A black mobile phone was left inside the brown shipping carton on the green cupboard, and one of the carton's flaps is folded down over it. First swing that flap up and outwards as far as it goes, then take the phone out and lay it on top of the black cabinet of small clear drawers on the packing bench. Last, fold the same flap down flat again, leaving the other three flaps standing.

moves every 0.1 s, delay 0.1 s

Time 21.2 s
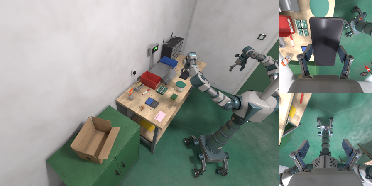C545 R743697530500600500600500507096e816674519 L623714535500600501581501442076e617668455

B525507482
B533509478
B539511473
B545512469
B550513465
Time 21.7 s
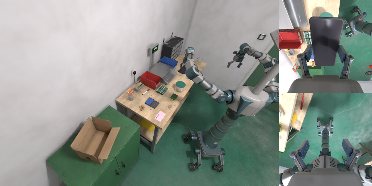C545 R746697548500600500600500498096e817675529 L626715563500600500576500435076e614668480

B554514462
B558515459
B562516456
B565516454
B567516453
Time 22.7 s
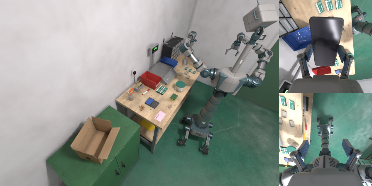C545 R769697608500600500594500467096e832675569 L661715661500600500552500414076e624668590

B562515456
B559515458
B555514462
B550513465
B545512468
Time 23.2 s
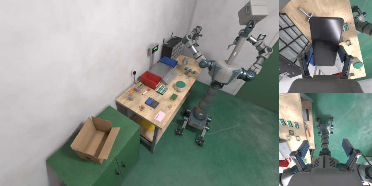C545 R790697638500600500587500450096e844675586 L693715709500600500536500407076e642668641

B539510472
B532508477
B526507482
B519506486
B512504491
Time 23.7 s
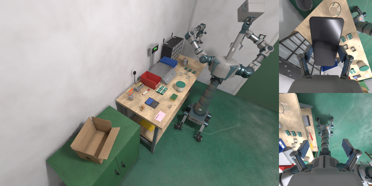C545 R803697652500600500582500443096e853675595 L713715731500600500527500404076e657668671

hold
hold
hold
hold
hold
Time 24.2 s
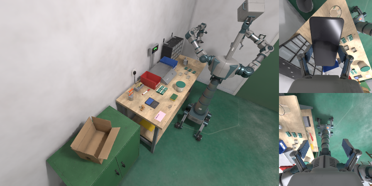C545 R804697652500600500581500442096e854674597 L715715732500600501526500403076e659668675

hold
hold
hold
hold
hold
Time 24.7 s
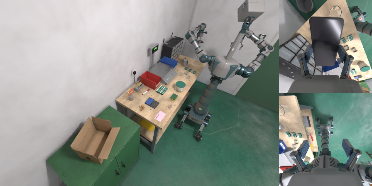C545 R804697653500600500581500442096e853675597 L715715733500600500526500403076e659668675

L478499504500494500500
L455500510500489500500
L446501512500487500500
L445501512500487500500
L447501512500487501500
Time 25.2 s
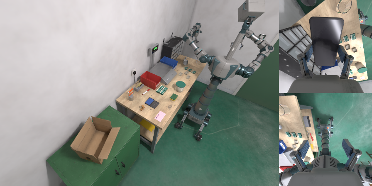C545 R804697653500600500581500442096e853675597 L696716737501600500541500409076e651674673

L448501511500487501500
L449500511500487501500
L449500511500487501500
L448500511501487502500
L448501511501487502500
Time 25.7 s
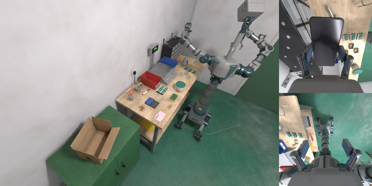C545 R804697653500600500581500442096e854675597 L667718745501600500562499421076e643683671

L448500511500487501500
L448501511500487501500
L448500511501487501500
L452501510501488501500
L471508506501493502500
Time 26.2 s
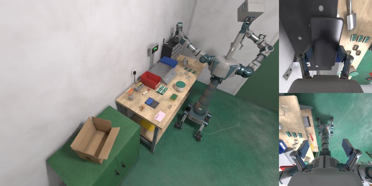C545 R804697653500600500581500442096e854675597 L641720751502600499578498437076e644685673

L491513501
L500509497
hold
L501497496
hold
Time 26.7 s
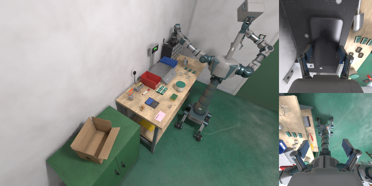C545 R804697653500600500581500442096e854675597 L633725753500600500581500442076e644687675

L501498497
L501500497
L501502496
L500503496
L500503496
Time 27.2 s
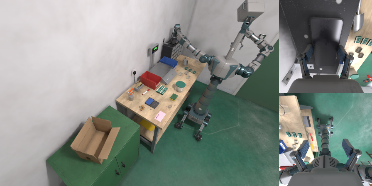C545 R804697653500600500581500442096e854675597 L634726753500600500581500442076e644687675

L501503497
L501498497
hold
hold
hold
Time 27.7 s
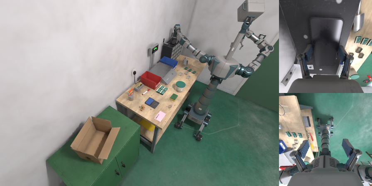C545 R804697653500600500581500442096e854675597 L634727753500600500581500442076e644688675

hold
hold
L500498497500500500520
hold
hold
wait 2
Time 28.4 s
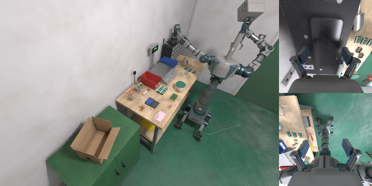C545 R804697653500600500581500442096e854675597 L633727754500600500581500442096e644688675

hold
L501492496
L501478496
L503471489
L506478476500499500500
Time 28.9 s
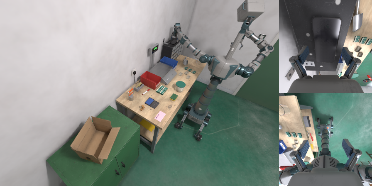C545 R804697653500600500581500442096e854675597 L633721753500600500581500442096e646685675

L507486466e473516481
L506493465e474526483
L506497468e480521485
L508499470e484510483
L510498466e484495473
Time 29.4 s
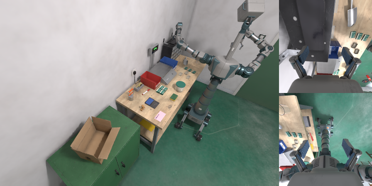C545 R804697652500600500581500442096e854675597 L638716738500600501582501442096e634693665

L512496457e483479460
L512496450e486470451
L512496449e493465450
L513496450e497472454
L514496452e496485459
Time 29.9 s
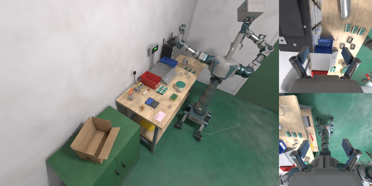C545 R804697652500600500581500442096e854675597 L644715715499600501582502442096e626681641

L510498465
L504498484
hold
hold
hold
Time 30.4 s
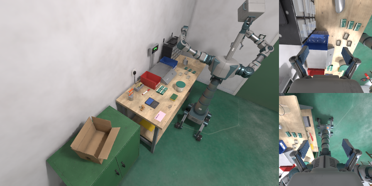C545 R804697652500600500581500442096e853675597 L647714703500600500582501442096e625677628

hold
hold
B498500500
B494500501
B490500502
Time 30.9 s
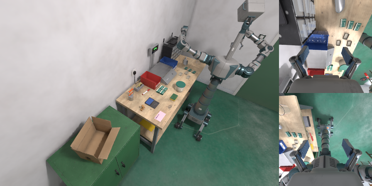C545 R804697653500600500581500442096e853675597 L647714703500600500582500442096e624677628

B486501503
B483501504
B479501505
B475501505
B471501506
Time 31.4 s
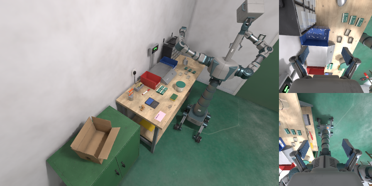C545 R798697647500600500582500443096e848675592 L640714695500600500582500443096e619677619

B468501507
B464501508
B461501508
B458502509
B455502510
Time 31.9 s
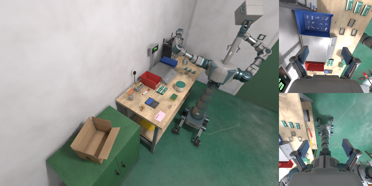C545 R783697632500600500584500445096e836675580 L624714676500600500584500446096e606677601

B451502510
B448502511
B446502512
B444501512
B441501512
